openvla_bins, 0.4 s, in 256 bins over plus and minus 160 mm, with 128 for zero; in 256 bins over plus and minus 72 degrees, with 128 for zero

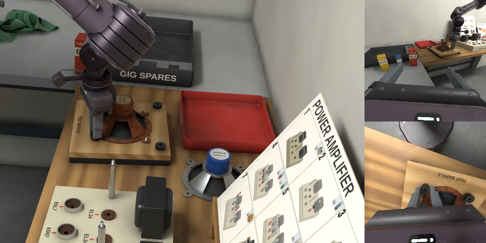R -210 20 1395, -10 84 53, -39 -52 76, 24. L -566 -321 1678, 91 39 -16, -36 54 -76, 110. Base. Camera 840, 10 -84 -53

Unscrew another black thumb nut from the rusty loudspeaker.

128 128 128 131 109 116 35 128 128 128 128 128 128 255 128 128 128
